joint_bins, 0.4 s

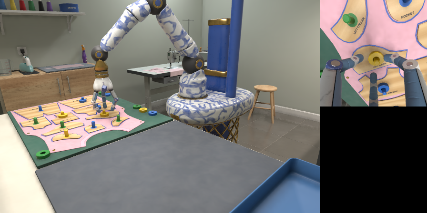R joints 12 30 -14 106 9 45 22, 475 -181 57, 0 -1 -100, 61 -79 1, 52, tips 0 -34 147, 30 17 147, -29 17 147. Torso joints 478. Base. Camera 910 747 386, -61 -73 -32, -76 65 -3

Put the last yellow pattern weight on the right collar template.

119 88 120 180 121 116 141 95 128 128 128 128 128 128 128 128 128 128 128 128 128
